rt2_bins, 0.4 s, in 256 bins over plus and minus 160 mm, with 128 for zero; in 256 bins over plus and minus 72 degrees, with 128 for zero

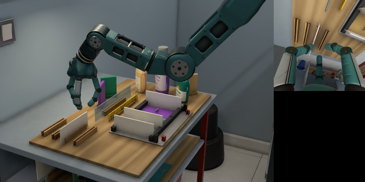R 601 -138 992, 6 11 -99, -75 66 3, 38, tips 0 -27 152, 24 14 152, -24 14 152. Base. Camera 490 1038 1519, -6 -92 -38, -100 6 0

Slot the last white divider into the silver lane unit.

0 146 132 105 128 126 142 190 128 128 128 128 128 128 128 128 128 128 128 128
